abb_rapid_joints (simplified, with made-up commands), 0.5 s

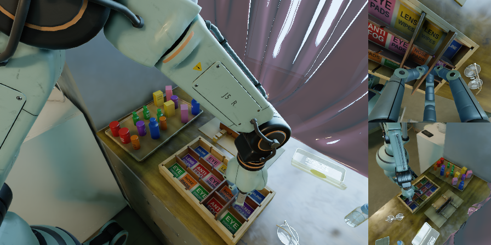R joints 34 27 102 9 42 58, 386 -277 65, -1 0 -100, -15 -99 0, 0, tips 0 -11 145, 4 4 145, -5 4 145. Torso joints 149. Base. Camera 102 -340 573, 55 48 -68, 64 -77 -3
MoveAbsJ [34.1,27.1,102.4,8.9,42.0,58.1], v10, fine, tool0;
g_MoveTo 0.0;
Set_thumb [0.0,-10.5,145.1];
Set_index [4.4,3.7,145.3];
Set_middle [-5.2,3.7,145.2];
Set_torso [148.8];
Set_base [0.0,0.0,0.0];

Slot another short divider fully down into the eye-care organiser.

MoveAbsJ [34.0,27.4,102.4,9.0,41.6,58.1], v10, fine, tool0;
g_MoveTo 2.0;
Set_thumb [0.0,-3.0,141.6];
Set_index [-5.0,-1.8,138.3];
Set_middle [4.8,-1.8,138.2];
Set_base [-0.2,0.0,0.0];
